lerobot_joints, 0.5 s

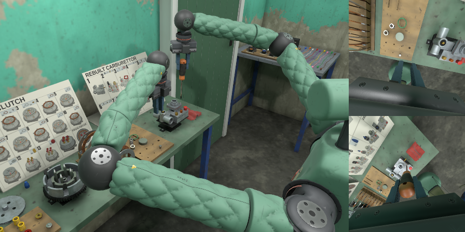R joints 121 39 -95 91 114 -103 -89, 779 -181 1140, 1 0 -100, -60 -80 0, 31. L joints 104 32 -82 101 -75 102 -109, 733 44 1027, 0 0 -100, 0 -100 0, 21. Torso joints 451. Base. Camera 49 835 1626, 52 -68 -52, -79 -61 2
{"right_j1.pos": 120.8, "right_j2.pos": 38.7, "right_j3.pos": -95.3, "right_j4.pos": 91.1, "right_j5.pos": 113.8, "right_j6.pos": -102.8, "right_j7.pos": -89.2, "right_grip.pos": 28, "left_j1.pos": 104.1, "left_j2.pos": 31.6, "left_j3.pos": -81.7, "left_j4.pos": 100.8, "left_j5.pos": -75.4, "left_j6.pos": 102.5, "left_j7.pos": -108.6, "left_grip.pos": 19, "t1.pos": 450.6, "forward.pos": 0.0, "left.pos": 0.0, "turn_left.pos": 0.0}

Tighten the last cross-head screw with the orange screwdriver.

{"right_j1.pos": 120.1, "right_j2.pos": 39.2, "right_j3.pos": -97.2, "right_j4.pos": 93.1, "right_j5.pos": 113.4, "right_j6.pos": -100.3, "right_j7.pos": -77.1, "right_grip.pos": 0, "left_j1.pos": 104.0, "left_j2.pos": 31.6, "left_j3.pos": -81.7, "left_j4.pos": 100.9, "left_j5.pos": -75.5, "left_j6.pos": 102.4, "left_j7.pos": -108.6, "left_grip.pos": 19, "t1.pos": 452.7, "forward.pos": 0.0, "left.pos": 0.0, "turn_left.pos": 0.0}
